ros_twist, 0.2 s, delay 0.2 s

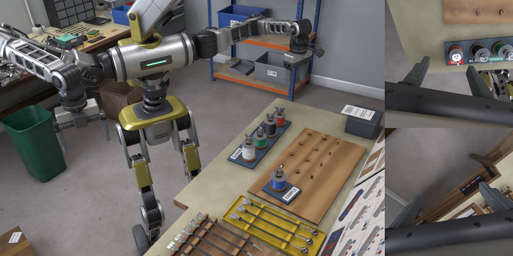R 352 -305 291, 0 0 -100, 0 100 0, 110. L 233 521 223, 0 0 -100, 22 -97 0, 70. Base. Camera 1229 -304 868, -77 29 -56, 39 92 -7

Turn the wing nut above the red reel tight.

finished: true
